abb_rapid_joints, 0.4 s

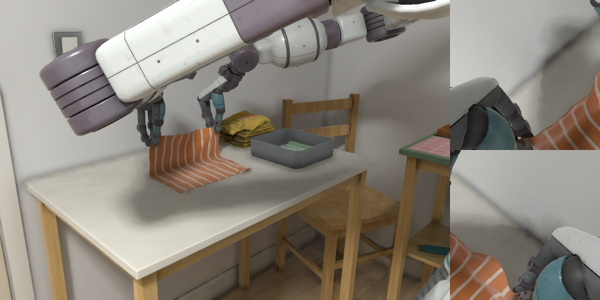R joints 85 51 -88 101 47 -60 60, 733 -221 107, -10 0 -99, 99 2 -10, 0, tips 21 50 154, 32 64 155, 6 61 154. L joints 75 29 -73 91 42 -68 44, 766 10 107, -9 3 -100, -95 29 10, 0, tips 21 -52 151, 30 -67 154, 6 -66 152. Torso joints 526. Camera -117 753 439, 61 -73 -30, -77 -64 0
T_ROB_R: MoveAbsJ [84.7,50.8,-87.9,100.8,46.7,-60.3,59.8], vmax, fine, tool0;
T_ROB_R: g_MoveTo 0.0;
T_ROB_R: Set_thumb [21.2,49.5,153.6];
T_ROB_R: Set_index [31.6,63.9,155.2];
T_ROB_R: Set_middle [6.1,61.1,154.2];
T_ROB_L: MoveAbsJ [75.3,28.9,-72.6,90.7,42.1,-68.0,44.3], vmax, fine, tool0;
T_ROB_L: g_MoveTo 0.0;
T_ROB_L: Set_thumb [21.0,-51.6,151.1];
T_ROB_L: Set_index [29.6,-67.2,154.0];
T_ROB_L: Set_middle [6.1,-66.0,152.3];
Set_torso [525.7];

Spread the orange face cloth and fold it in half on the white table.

T_ROB_R: MoveAbsJ [82.7,54.4,-88.4,109.6,38.0,-61.2,67.9], vmax, fine, tool0;
T_ROB_R: g_MoveTo 0.3;
T_ROB_R: Set_thumb [22.8,68.9,146.5];
T_ROB_R: Set_index [29.4,49.6,149.3];
T_ROB_R: Set_middle [6.6,55.4,151.3];
T_ROB_L: MoveAbsJ [72.3,33.1,-72.2,99.9,36.3,-67.6,49.1], vmax, fine, tool0;
T_ROB_L: Set_thumb [23.4,-61.9,147.4];
T_ROB_L: Set_index [29.5,-58.0,150.9];
T_ROB_L: Set_middle [6.1,-65.2,152.1];
